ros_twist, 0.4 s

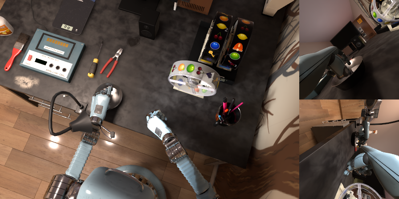R 465 -28 67, 72 -24 -65, 18 97 -16, 9, tips 17 65 127, 16 113 127, 6 69 81, -9 63 72, -21 61 63. L 493 244 30, 44 4 -90, -89 -10 -44, 13, tips 17 -64 124, 16 -118 127, 7 -68 82, -9 -63 71, -21 -61 63. Camera 190 -69 1381, 25 9 -96, 33 -95 0

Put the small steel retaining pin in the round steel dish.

right_twist: {linear: {x: 0.000, y: 0.000, z: 0.000}, angular: {x: 0.00, y: 0.00, z: 0.00}}
right_gripper: {position: 0.008}
right_thumb: {thumb_x: 0.000, thumb_y: 0.000, thumb_z: 0.000}
right_index: {index_x: 0.000, index_y: 0.000, index_z: 0.000}
right_middle: {middle_x: 0.000, middle_y: 0.000, middle_z: 0.000}
right_ring: {ring_x: 0.000, ring_y: 0.000, ring_z: 0.000}
right_little: {little_x: 0.000, little_y: 0.000, little_z: 0.000}
left_twist: {linear: {x: -0.019, y: -0.005, z: 0.030}, angular: {x: 0.00, y: 0.00, z: 0.00}}
left_gripper: {position: 0.015}
left_thumb: {thumb_x: 0.002, thumb_y: 0.000, thumb_z: 0.006}
left_index: {index_x: 0.000, index_y: 0.000, index_z: 0.000}
left_middle: {middle_x: 0.000, middle_y: 0.000, middle_z: 0.000}
left_ring: {ring_x: 0.000, ring_y: 0.000, ring_z: 0.000}
left_little: {little_x: 0.000, little_y: 0.000, little_z: 0.000}
